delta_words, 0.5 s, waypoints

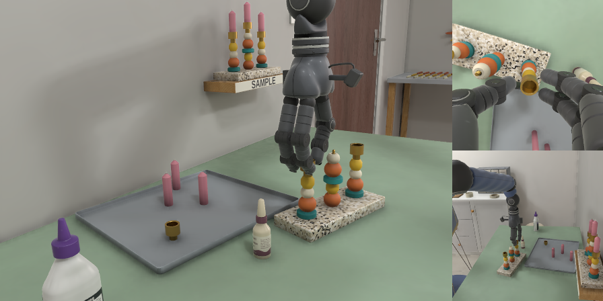R 139 208 671, 1 100 -1, -64 0 -77, 33, tips 0 -28 176, 15 27 178, -15 28 178. Base. Camera 343, -1 27 96, 100 4 0

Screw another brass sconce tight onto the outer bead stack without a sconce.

R left 2 away 1 close 2t500502500i500498500m500497500 B500500500
